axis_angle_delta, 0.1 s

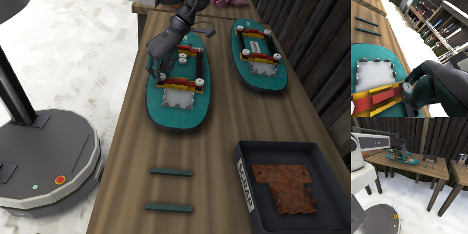R 651 -86 921, 0 0 -100, -73 -68 0, 23, tips 15 27 121, 24 65 123, 6 66 123, -8 29 65, -17 31 56. Base. Camera 705 -640 1338, 1 68 -73, 99 10 10

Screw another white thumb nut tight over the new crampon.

position: 0.1 0.0 0.3; rotation: 0.00 0.00 1.00 10.5; gripper: 2.4; thumb: 0.0 -0.1 0.0; index: -0.1 0.0 0.0; middle: 0.0 0.0 0.0; ring: 0.0 0.0 -0.2; little: 0.0 0.0 0.0
base: 0.0 0.0 0.0
